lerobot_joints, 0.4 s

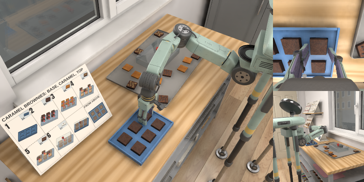R joints 7 105 -89 100 -75 88 -76, 594 354 35, 0 0 -100, -20 -98 0, 60. Torso joints 609. Base. Camera 340 1008 989, 29 -61 -74, -90 -43 0
{"j1.pos": 7.0, "j2.pos": 105.2, "j3.pos": -89.1, "j4.pos": 99.6, "j5.pos": -75.1, "j6.pos": 88.5, "j7.pos": -75.7, "grip.pos": 50, "t1.pos": 608.8, "forward.pos": 0.0, "left.pos": 0.0, "turn_left.pos": 0.0}

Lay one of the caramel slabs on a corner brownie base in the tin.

{"j1.pos": 7.1, "j2.pos": 106.7, "j3.pos": -87.3, "j4.pos": 98.6, "j5.pos": -73.3, "j6.pos": 90.2, "j7.pos": -76.3, "grip.pos": 50, "t1.pos": 608.8, "forward.pos": 0.0, "left.pos": 0.0, "turn_left.pos": 0.0}
